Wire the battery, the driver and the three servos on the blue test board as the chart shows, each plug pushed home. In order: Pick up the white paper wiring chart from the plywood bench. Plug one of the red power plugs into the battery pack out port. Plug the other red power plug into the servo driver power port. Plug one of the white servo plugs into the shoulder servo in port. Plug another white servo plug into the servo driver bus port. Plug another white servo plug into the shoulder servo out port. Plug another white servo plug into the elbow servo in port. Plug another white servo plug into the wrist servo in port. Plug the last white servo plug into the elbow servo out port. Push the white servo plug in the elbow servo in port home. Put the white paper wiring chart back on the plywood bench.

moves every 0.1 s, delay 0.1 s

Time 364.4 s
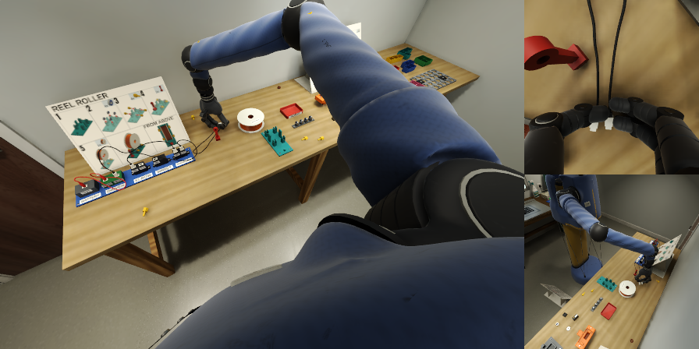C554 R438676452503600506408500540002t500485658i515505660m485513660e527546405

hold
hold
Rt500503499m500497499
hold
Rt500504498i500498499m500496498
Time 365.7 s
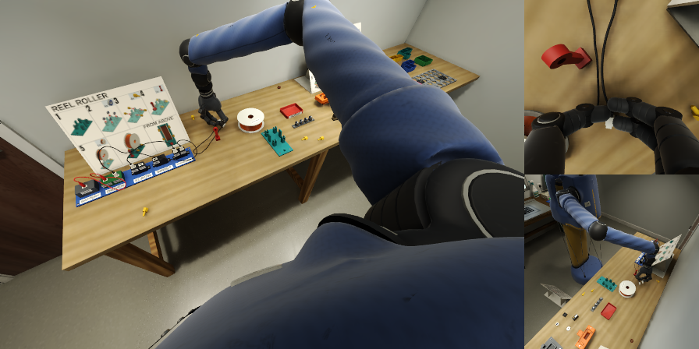C554 R438670451503600507408500539000t500487658i515503658m485513660e528543405

R500495499i500496498
Rt500509495
hold
hold
R500490499500494500500e497492499
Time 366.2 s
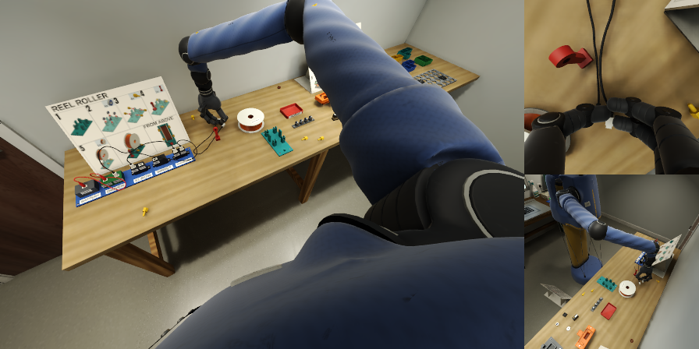C554 R438669451503600506408500539000t500487659i515502658m485513661e529542405

R500480498501486500500e501483499
R499468497503473500500
R499461497504460499500
R498459495506455499500
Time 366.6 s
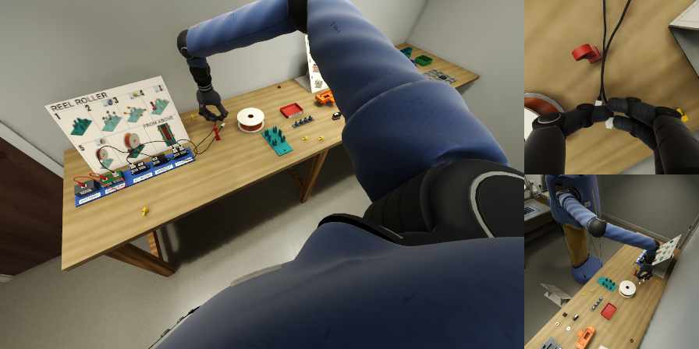C554 R438661451501600509402500518000t500487659i515502658m485513661e531534405

R495460492507454499500e515466496
R491465486509455499500e513467495
R484469480510455499500e511469494
R482475474512456498500
